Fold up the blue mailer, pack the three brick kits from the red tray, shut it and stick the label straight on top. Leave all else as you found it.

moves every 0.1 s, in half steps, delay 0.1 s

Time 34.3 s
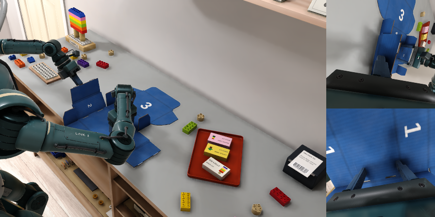C537 R463737518491599511575500567083e470682437 L422714556556579476555443439000e314672573

L530544470512500511500
L526538475513500513500
L523530480513500513500
L521524481508500509500
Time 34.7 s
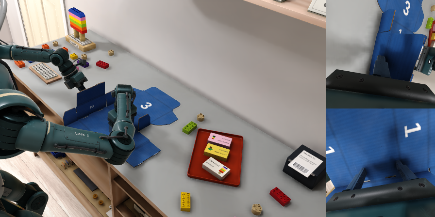C537 R463737518491599511575500567083e469682437 L428723549549586484559454434000e327677573

L526524478505500504500
L526524478
L507506496500500500500
L483484521496500498500
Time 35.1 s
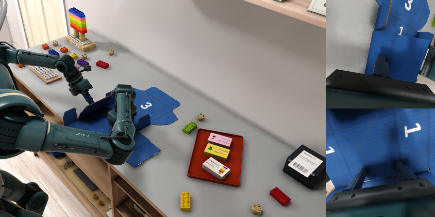C537 R463737518491599511575500567083e469682437 L432726545548587486560456433000e332679571

L471472536495500496500
L470470537
L468472538
L469474540501500502500
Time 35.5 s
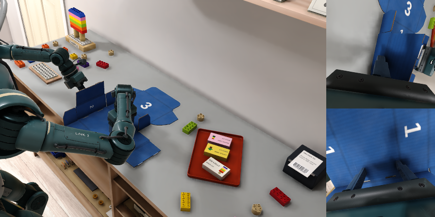C537 R463737518491599511575500567083e469682437 L425719553550585484559454434000e323675573

L468476541502500503500
L468474541503500505500
L466472540507500507500
L465470541512500511500
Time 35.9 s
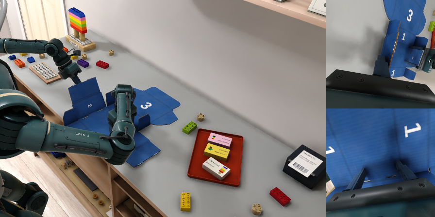C537 R463737518491599511575500567083e469682437 L417714561547587487561458433000e317670575

L464466544513500513500
L466468535513504513510
L472474497519522511509
L475482456526540506512e498482504
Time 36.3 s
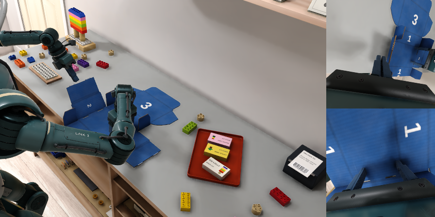C537 R463737518491599511575500567083e469682437 L410707568540592495562469427008e314665575

L477486434529550504500e502484503
L477486431529552504512e505488504
L480486431528552505500
L485490431528552505508
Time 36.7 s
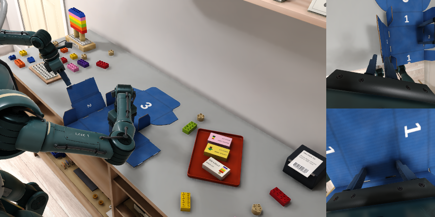C537 R463737518491599511575500567083e470682437 L404703552536593502527492404022e315662576

L496500433528550505500
L508514437528550505507
L523526438525550505500
L537536437527548504508
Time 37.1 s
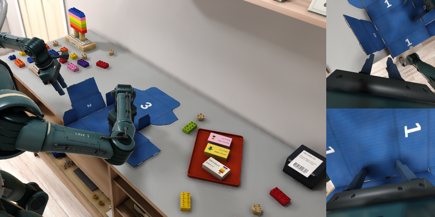C537 R463737518491599511575500567083e470682437 L404704539535593508494511401037e322663577

L541544436527548504500
L544546436528548505508
L545544438526548506500e592516479
L547546437527548504507e592512472
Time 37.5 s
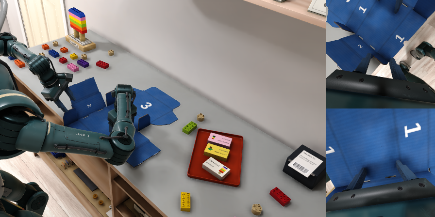C537 R463737518491599511575500567083e470682437 L414714523536592515456531416053e346670573

L545546438527548504500
L540542441524544503500
L526524463514528503500
hold
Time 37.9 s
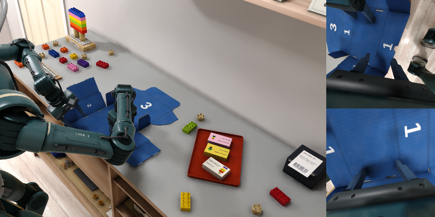C537 R463737518491599511575500567083e470682437 L421722512540590519434543438060e359672567

hold
hold
L503536501
L503568498
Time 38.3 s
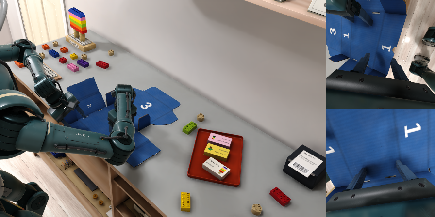C537 R463737518491599511575500567083e470682437 L422724511540590519433543439060e361673566

L502582496
L503574498
L507550503
L513522508
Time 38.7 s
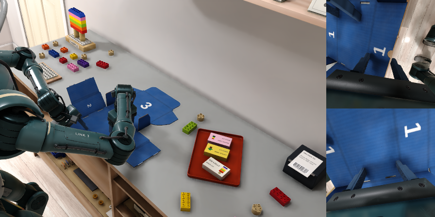C537 R463737518491599511575500567083e470682437 L422739511540590519433543439060e359680563

L515506512
L516500513
L511492512
L508484509
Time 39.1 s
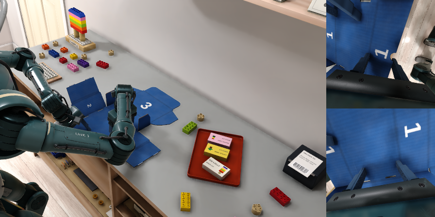C537 R463737518491599511575500567083e470682437 L424739512539590519432542439061e360680563

L511478509
L514474510e507478507
L516468513
L520466515
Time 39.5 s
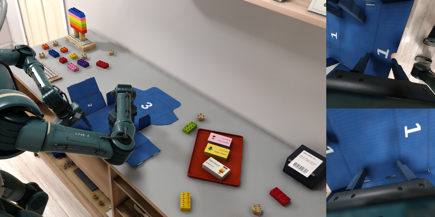C537 R463737518491599511575499566083e470682437 L425734513539590518432542440061e360676565

L524470518492500506500
L526474521485498513500
L531478525481498518500
L532480526479498522500
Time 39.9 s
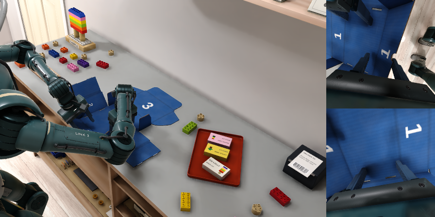C537 R463737518491599511575499566083e470682437 L429729516530595510429529437061e361672566

L533484528479498522500
L533490528479500519500
L530496526482500517500
L526502524484498516492
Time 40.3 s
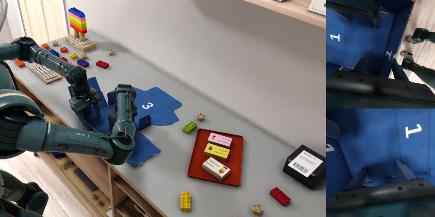C537 R463737518491599511575499566083e470682437 L435726521516599495426509434061e363669566

L512524514485498517500
L499546506485500517491
L496552501489500512500
L498546501493500507500
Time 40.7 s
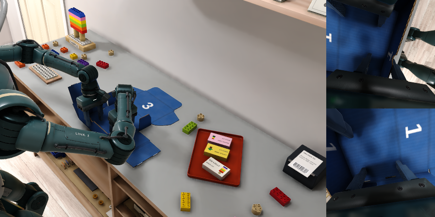C537 R463737518491599511575499566083e470682437 L435733523504599485426493433051e365673564

L499542503
L501538504
L499526503
L499526503
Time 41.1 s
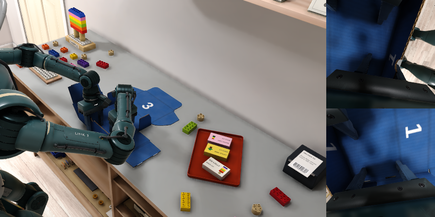C537 R463737518491599511575499566083e469682437 L435737523504599485426493433050e365675563

hold
hold
R498482497e509486499
R499440498498500501500
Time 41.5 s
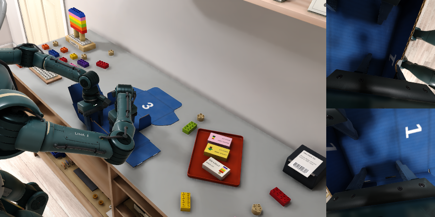C537 R463737518491599511575500566083e469682437 L435737523505599486426494433050e365675563

R506402506502502499500
R513402505500502500506
R538430513
R568460522497502499513
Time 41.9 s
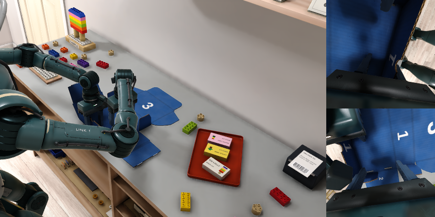C537 R465718518491599511575500566089e473675438 L435737523505599486426494433050e365675563

R592484529496502498500
R599502532498500497500
R579528524498500497500
R546552515
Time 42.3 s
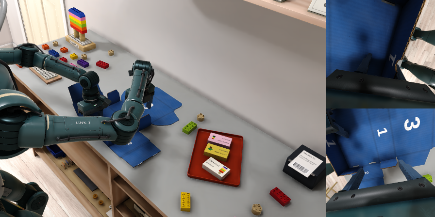C537 R484717524493599508576500565097e472668446 L435737523505599486426494433050e365675563

R520568508
R506570501500500500503
R497548495
R492524491
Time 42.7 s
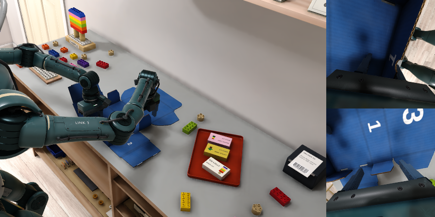C537 R486728524493599508576500565100e470672448 L435737523505599486426494433050e365675563

R489508491
R488506489
R492500491
R494492494
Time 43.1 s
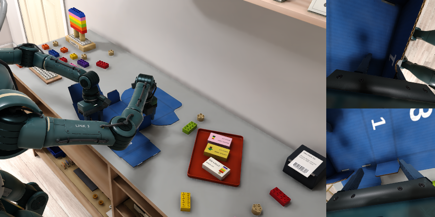C537 R484729522493599509576499565101e470674445 L435737523505599486426494433049e365675563

R490484492e509488489
R485478488498500501495
R482476483
R475478481497498502491
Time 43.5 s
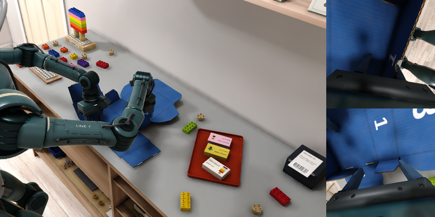C537 R482725520495599510576498565098e472672442 L435737523505599486426494433049e365675563

R472482476494498506500
R469488472493500507493
R468494471493500507500
R465502470493500507495
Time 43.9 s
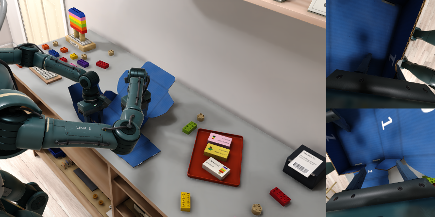C537 R477719516494599509576499565085e474671437 L435737523505599486426494433049e365675563

R467508469491500511500
R468514471489500512497
R472518473491500511500
R475522478
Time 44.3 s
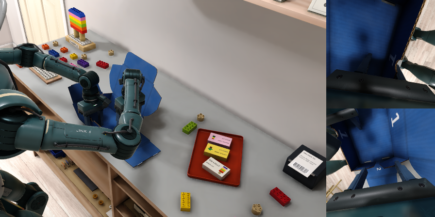C537 R469718510489599505576505565078e475673433 L435737523505599486426494433050e365675563

R483524485494500506500
R491522490
hold
R502518499
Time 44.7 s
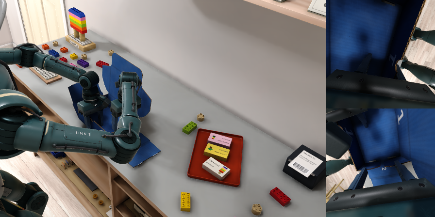C537 R467720508488599504576506565077e475674431 L435737523505599486426494433050e365675563

R503524501501500497500
R503530501504500492500
R503530501502500496500
R502526503
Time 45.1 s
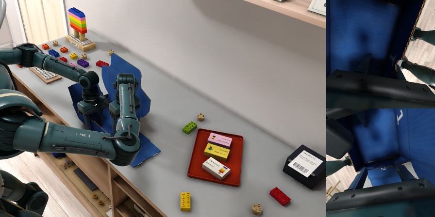C537 R467720507493599508576500565077e475674429 L435737523505599486426494433050e365675563

hold
hold
hold
L502500506496502505506
L504472509496504505509
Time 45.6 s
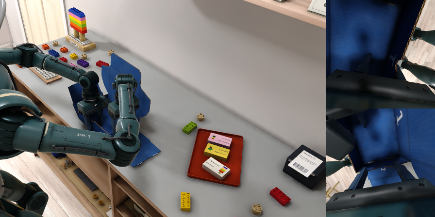C537 R467720508494599509576499565077e475675429 L435737523505599486426494433050e365675563

L503432508e505462514
L498402501e502450518
L494398506496494501500e496450519
L490406517491486501500
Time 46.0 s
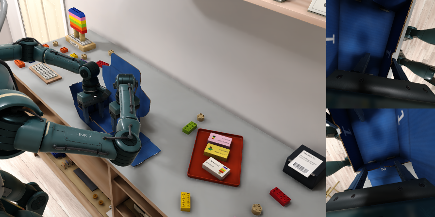C537 R467721508493599508576500565077e475675429 L435722524503599484425492434059e365666566

R502524499 L480428538485470503500
L472444555478456503495
L467454566473448504500
L469458565473448504495
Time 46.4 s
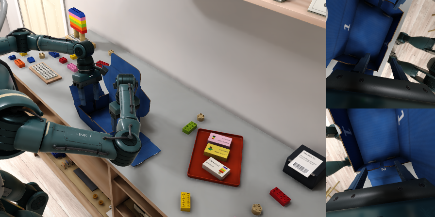C537 R467721508493599508576500565077e475675429 L431707531507597475440484422056e357662571

L469460565475446502500
L470466563475448502500
L473484560475450502500
L476500557478450503500
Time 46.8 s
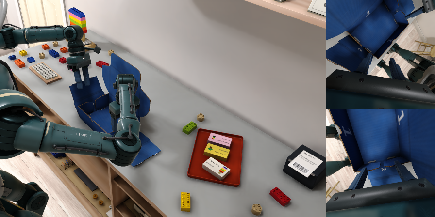C537 R467721508493599508576500565077e475675429 L423698546519590461478465409051e337662577

L477514555478452503500
L479522551478454503497
L479530551479454502500
L479530551479456502497e442502496
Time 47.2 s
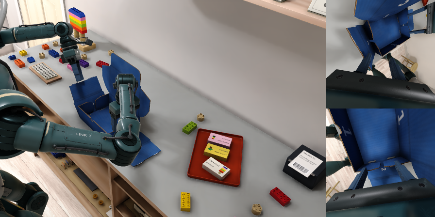C537 R467721508493599508576500565077e475675429 L418701557533583455511450414048e323665577

L479528551479456502500
L480528552478454503500
L480528552478454500500
L480526549481458501500
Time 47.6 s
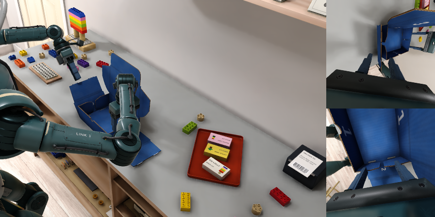C537 R467721508493599508576500565077e475674429 L413706568547577456538438432046e312665575

L489518534487474502500
L499508513496490501500
hold
hold
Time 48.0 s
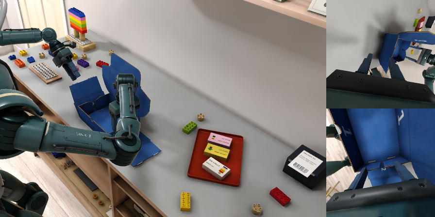C537 R467721508493599508576500565077e475674429 L410709573554573459548433444046e308665574

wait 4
L503504501
hold
hold
hold
L513522498
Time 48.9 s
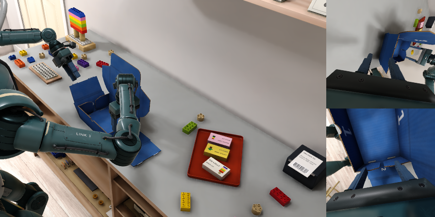C537 R467721508493599508576500565077e475674429 L410709573554574459548433443046e308665574

L524544496
L528554495498502501500
L529548493
L533522478501500502500
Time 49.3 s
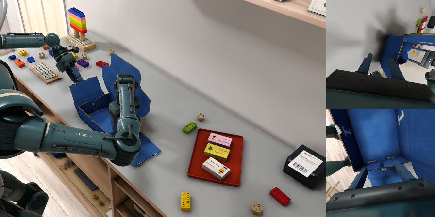C537 R467721508493599508576500565077e475674429 L414717572553573458548433443046e314670574

L537492465504500502500
L541480458
L542484455502500503500
L542492455e532496505
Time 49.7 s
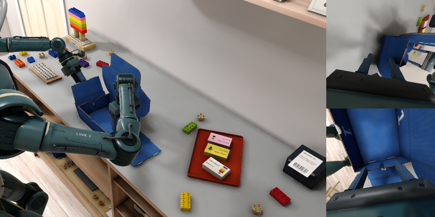C537 R467721508493599508576500565077e475674429 L421717566553574459548434442046e318671574

L542500455501500502500
L537510458501500502500
L533516463
L532518469502500503500
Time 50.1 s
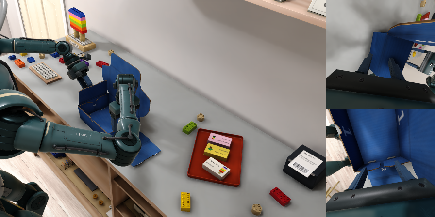C537 R467721508493599508576500565077e475675429 L430716555552576460549436441046e327672575

L529518471507500507500
L521518481516500513500
L512520489523500520500
L507522496527500525500
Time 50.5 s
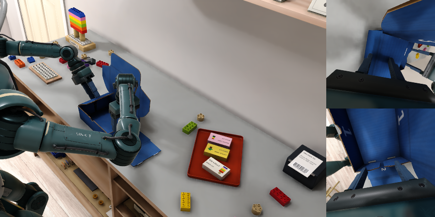C537 R467721508493599508576500565077e475675429 L434719550548580465552442438046e332672575

L505522497530500526500
L503526498530500526500
L503528501530500526500
L501534502528500527500e560484489
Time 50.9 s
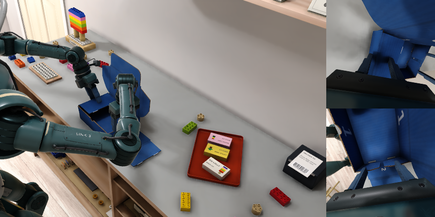C537 R467721508493599508576500565077e475675429 L435723549531594486561469427046e346668573

L501538502530500526494
L501548504528500524500
L497554507523500520487
L495540511513500513500
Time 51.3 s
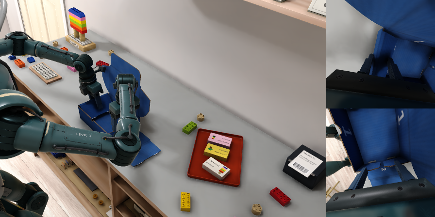C537 R467721508493599508576500565077e475675429 L435731549514599506564495424037e357667570

L494524509503500505489
L492514513
L492512513499500503490
L491512511501500504490
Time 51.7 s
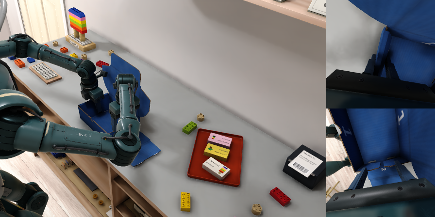C537 R467721508493599508576500565077e475675429 L434734550512599509564499424026e357668570

L492510510502500503490
L494510509503500505490
L494510509503500505490
L496510508503500505490
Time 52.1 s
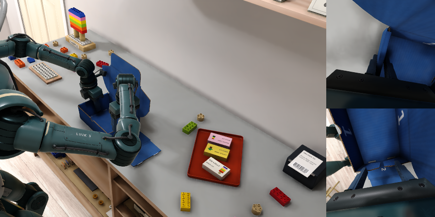C537 R467721508493599508576500565077e475675429 L434734551513599508564498423020e356668570

L496510508503500505491
L498510504502500503493
L499510503501500502495
L501510502499500503495
